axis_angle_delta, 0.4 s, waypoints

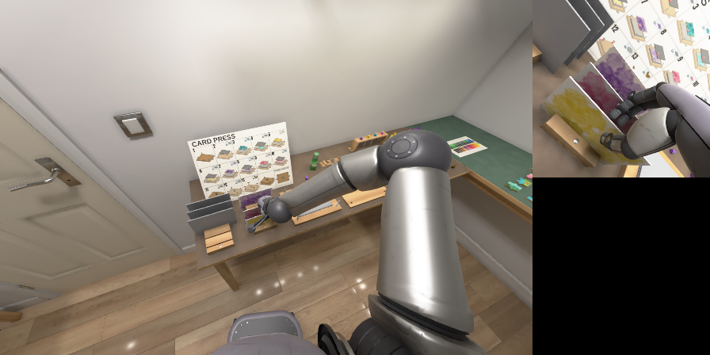R 462 -30 909, 0 -1 -100, 97 26 0, 18, tips 13 24 104, 20 54 105, 6 55 105, -8 34 55. Base. Head -5 49. Camera 129 -8 1496, 66 -6 -75, -9 -100 0

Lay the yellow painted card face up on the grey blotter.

position: 0.0 0.0 0.1; rotation: 0.00 0.66 -0.75 0.7; gripper: 0.4; thumb: 0.0 0.7 0.0; index: 0.0 -0.9 0.0; middle: 0.0 -0.7 0.0; ring: 0.0 0.0 -0.1
base: 0.0 0.0 0.0
